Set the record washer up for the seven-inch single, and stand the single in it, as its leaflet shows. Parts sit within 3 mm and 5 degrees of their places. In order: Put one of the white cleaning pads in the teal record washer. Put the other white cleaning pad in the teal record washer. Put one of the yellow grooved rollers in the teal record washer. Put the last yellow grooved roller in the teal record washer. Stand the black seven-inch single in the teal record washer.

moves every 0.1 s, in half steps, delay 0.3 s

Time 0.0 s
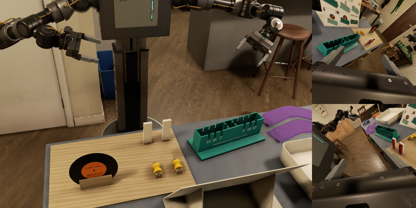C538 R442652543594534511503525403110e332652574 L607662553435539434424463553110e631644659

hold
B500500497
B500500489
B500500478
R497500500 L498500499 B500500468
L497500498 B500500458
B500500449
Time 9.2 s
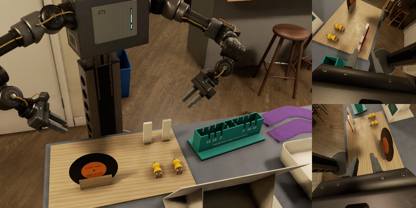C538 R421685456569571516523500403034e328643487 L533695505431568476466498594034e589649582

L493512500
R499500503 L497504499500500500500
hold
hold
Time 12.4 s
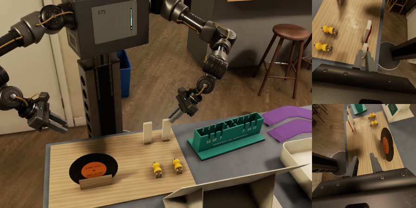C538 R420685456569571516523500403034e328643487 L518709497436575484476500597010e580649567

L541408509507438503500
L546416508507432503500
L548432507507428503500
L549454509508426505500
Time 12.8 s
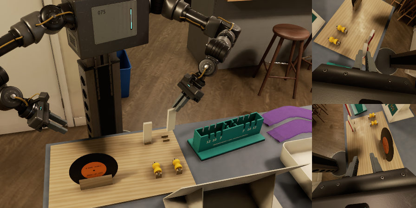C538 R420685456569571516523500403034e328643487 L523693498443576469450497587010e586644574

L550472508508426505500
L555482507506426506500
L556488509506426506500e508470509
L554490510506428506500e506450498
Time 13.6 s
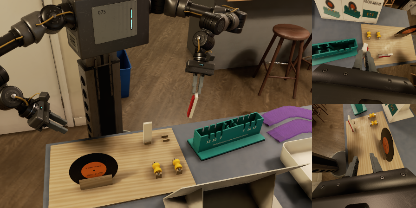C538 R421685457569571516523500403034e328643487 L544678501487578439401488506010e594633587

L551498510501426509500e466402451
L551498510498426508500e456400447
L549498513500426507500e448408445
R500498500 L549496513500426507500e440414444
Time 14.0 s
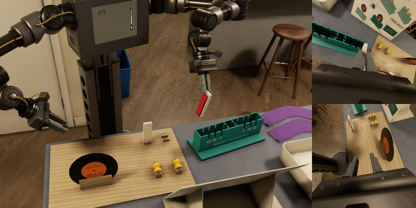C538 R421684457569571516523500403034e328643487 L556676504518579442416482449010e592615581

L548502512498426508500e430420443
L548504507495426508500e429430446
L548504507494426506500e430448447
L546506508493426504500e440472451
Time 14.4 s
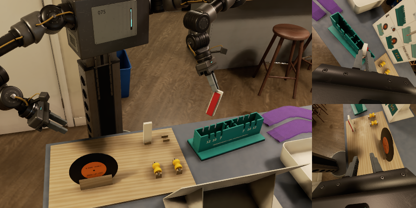C538 R420685456569571516523500403034e328643487 L567676507541580456454477414010e582596571

L541508509495430503500e450488456
L536512508495438503500e464504463
L529518505495450503500e480516473
L519522504497468502500
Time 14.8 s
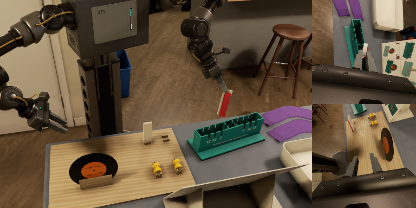C538 R420685456569571516523500403034e328643487 L576678508555581479505472404010e569585560

L511518502498482501500
L503512501
L500504500
hold
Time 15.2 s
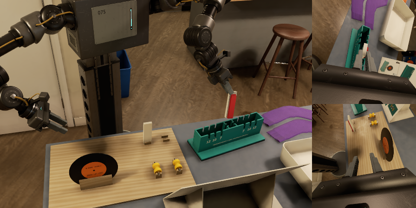C538 R421685456569571516523500403034e328643487 L582681509558581495535470411010e564587554

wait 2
L500506500
L500512500
L500518500
L500518500
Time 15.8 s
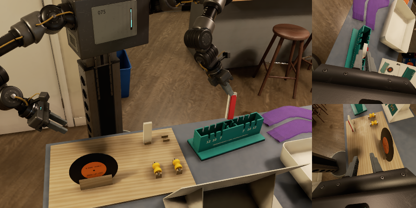C538 R420685456569571516523500403034e328643487 L582682509558581496536470412010e564589553

L500514500
L498510501
L499506506
L498502508
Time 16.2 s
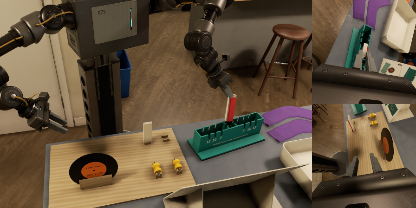C538 R420685456569571516523500403034e328643487 L582686509558581496536470412010e564591552

L503500508
L507500503506500501500
L504502488519498500500
L496504476528496496500e434516442
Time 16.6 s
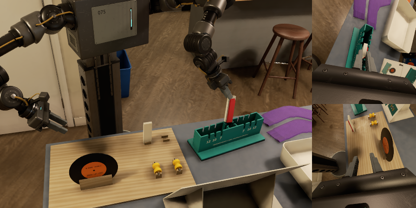C538 R420685456569571516523500403034e328643487 L582687510558581495536469412010e565592552

L493504478523496495500e440512451
R501502497 L497500492
hold
R503496505 L502500503
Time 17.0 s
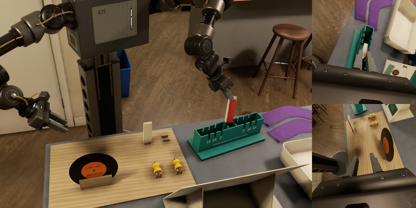C538 R421684457569571516523500403034e328643487 L582688507558581505537479410010e559594547

R500496504
hold
L499502491509500496500
L496506476524500496500
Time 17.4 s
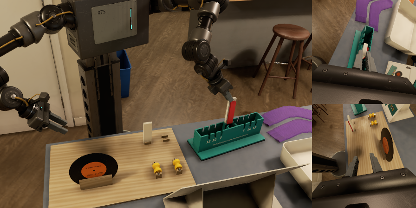C538 R421685456569571516523500403034e328643487 L582688506559580508538482409010e556594545

L495516470528500496500
L494526473526502495500
R502500499 L497538481517502496500
R501500502 L498550489
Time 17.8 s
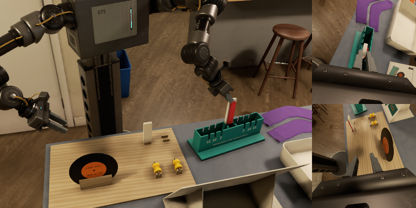C538 R420684457569571516523500403034e328642487 L582688504560579515538489408010e551597540

L500558496500500500500
L502558499
R500498500 L502552499
L500540500
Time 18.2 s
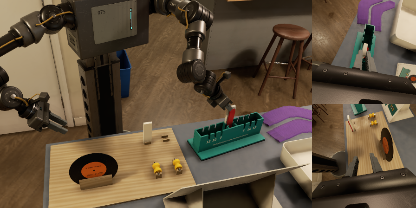C538 R421685456569571516523500403034e328643487 L581694500561575526538501407010e541611532

L499528498
L500518500
R500500500 L500510500
hold
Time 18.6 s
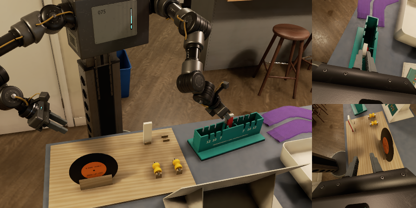C538 R421685456569571516523500403034e328642487 L581706500561575526538501407010e540619531

hold
L500500500500500500540
L500500500500500500540
L500500500500500500540
L500500500498500501540
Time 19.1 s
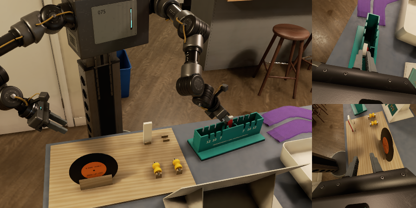C538 R420685456569571516523500403034e328643487 L581709500561575525538500407010e539622531

L500500500500500500528
L503500501500500500500
hold
hold
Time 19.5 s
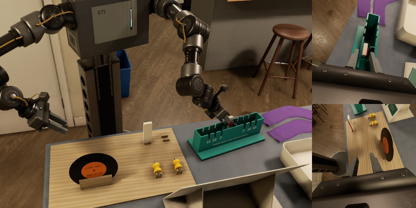C538 R420685456569571516523500403034e328643487 L581709500561575525538500407039e539622531

L497496499
L482482495500502500500
L463466491500506500500
L439460490500520500500
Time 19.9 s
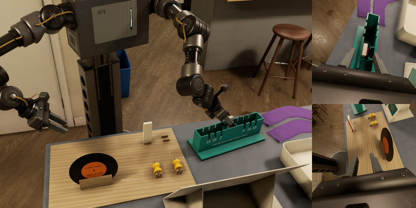C538 R421685456569571516523500403034e328643487 L581709500561575525538501407052e539622531

L418462491499536498500e485428503
L400470496499556498500e481426503
L384478501499570498500e476434504
L376484504499576498500e466440503
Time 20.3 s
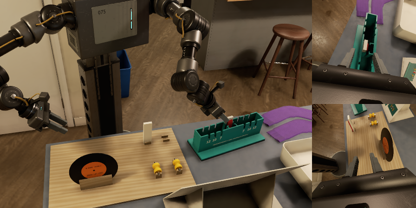C538 R421685456569571516523500403034e328643487 L574704498563575521532500405052e537615531

L375486505499576498500
L373492506500576500500
L369498504502578499500
L370504505501576497500
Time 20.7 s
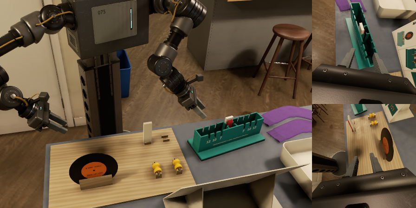C538 R421685456569571516523500403034e328643487 L551698497567574489485499401052e532601531

L368510506499576498500
L368512506499576498500
L376514507499572498500e475528490
L399520499500560500500e499540491
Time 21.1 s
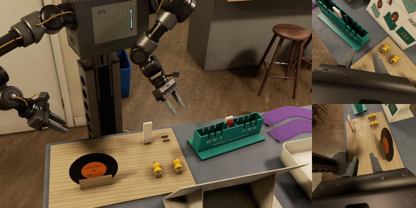C538 R421685456569571516523500403034e328643487 L524697498552573455435500424052e520597530

L430526488498544501500e519538493
L465524482498526501500e526536495
L489522483e534534497
Le521522499
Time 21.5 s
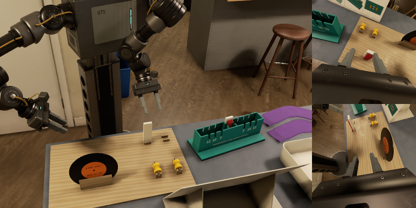C538 R420685456569571516523500403034e328643487 L498700499525572435406500465052e514601528

L502504496500500500500
hold
hold
hold
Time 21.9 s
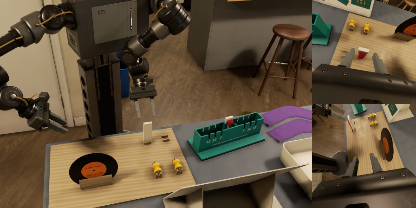C538 R421685456569571516523500403034e328643487 L494705495517572432403500476052e519607527

L503510491e524520501
L507520481e547542503
L510526475e543542503
L508526476e529532505
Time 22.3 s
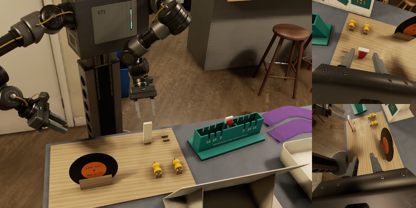C538 R420685456569571516523500403034e328643487 L494705495517572432403500476052e519608527

L504522481500502500500e524530501
L501516487e523526502
Le513514501
L502500496
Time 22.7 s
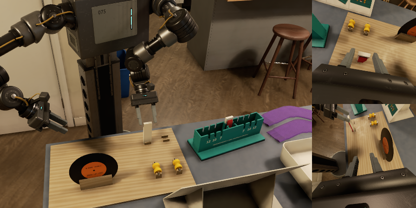C538 R421684456569571516523500403034e328642487 L495710490517572433403500476052e526616527

L502500499
hold
hold
L500498500500500500460
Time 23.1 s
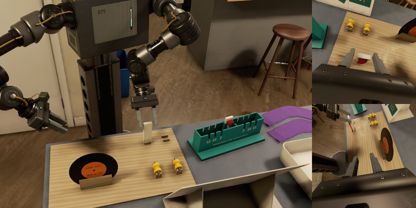C538 R421685456569571516523500403034e328642487 L495712489516572433403500477052e529619528

L501498502500500500460
L501500502500500500460
L500500500500500500460
L500500500500500500490
L500500500500500500490
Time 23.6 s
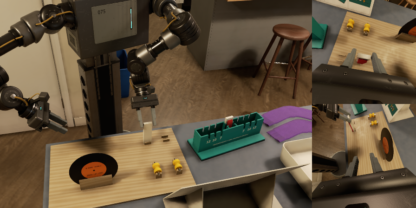C538 R420685456569571516523500403034e328642487 L495711489516572433403500477045e529619528

L503488501500500500490
L509468499
L527444497502498499500
L549426495504498500500
L571414495508496497500
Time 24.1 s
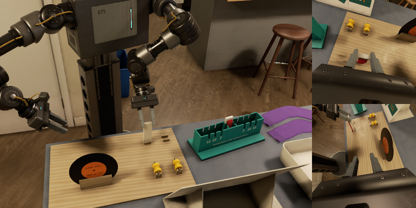C538 R421685456569571516523500403034e328642487 L495711489516572433403500477035e529618528

L585410495511496498500
L596410493511496498500
L599418491511496498500e588432569
L604436492511496498500e579448570
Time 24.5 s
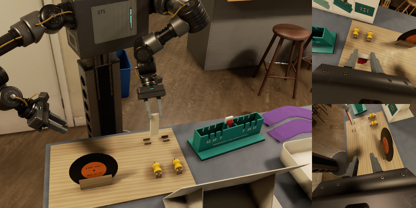C538 R420685456569571516523500403034e328642487 L502699488517573434403501476035e539605533

L616450492512496497500
L625468491514494496500
L631480489515494497500
L634490490515494497500
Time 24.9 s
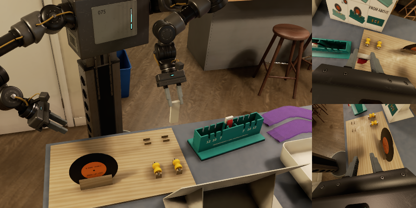C538 R421685456569571516523500403034e328643487 L522681487521578441404505473035e557591547

L632496491512494497500
L629502490512494497500e531508530
L628508491514494496500
L613512491512494497500
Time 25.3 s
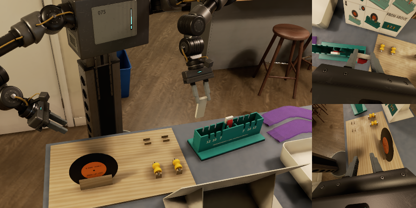C538 R421684456569571516523500403034e328643487 L552675485525584452405511470035e571590560

L591522494511496498500
L560524497506498498500
L529520500
L510512501
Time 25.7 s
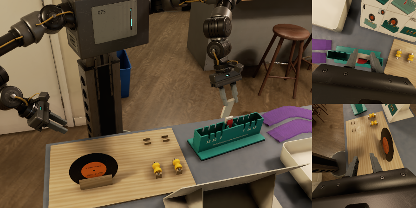C538 R421685456569571516523500403034e328643487 L578677483528588461407515467035e577593564

L501506502
hold
hold
hold
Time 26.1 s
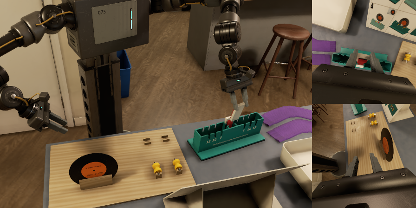C538 R421685456569571516523500403034e328643487 L587681483529589464407517467035e578596564

L499510503502500499500
L499520503
L499526503502500499500
L501526502
L500526500
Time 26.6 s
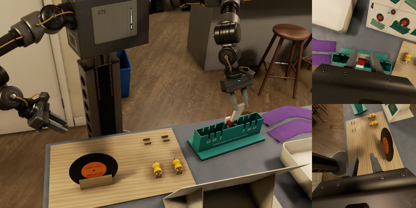C538 R421685456569571516523500403034e328643487 L587682483529589464407517467035e578597564

L500522500
L498514501
L500510500
L501504494
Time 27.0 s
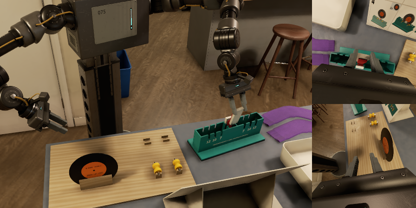C538 R421685456569571516523500403034e328643487 L587687483530589465407518467035e578600563

L502502492
L497500495
L493500500493500500500
L498500511479498501500
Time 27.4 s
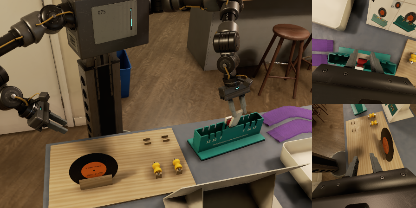C538 R421685456569571516523500403034e328643487 L587690483529589465407518467035e578602562

L505502523468496506500
L506504532464496507500e559516584
L506506534464498507500
L503518531473498506500
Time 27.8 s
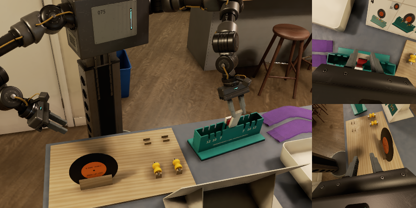C538 R420685456569571516523500403034e328643487 L586690483530587461408517466035e580603564

L504530524482500505500
L501544516491500504500
L502556511497500502500
R501500502 L500562507
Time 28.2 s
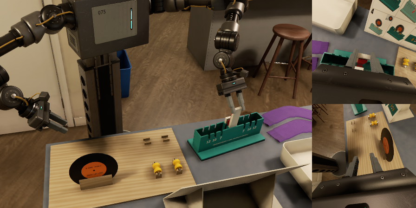C538 R421684457569571516523500403034e328643487 L587691489529576442408505461035e591608581

L500560504e503552498
L500550504
L500538504
L500526504
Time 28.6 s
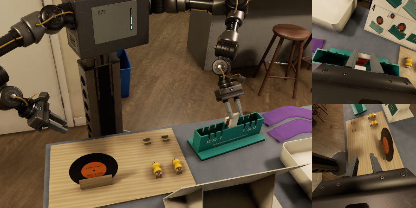C538 R421685456569571516523500403034e328643487 L588702491528571435408501461035e594617584

L499516503
L499510503
hold
hold
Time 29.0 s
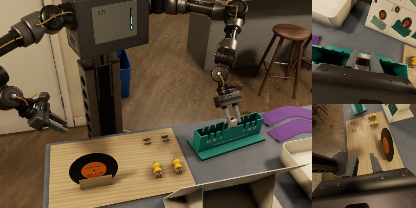C538 R421685456569571516523500403034e328643487 L588709492528571435408500461035e594624585

L499502503
hold
L499502503504500502512
hold
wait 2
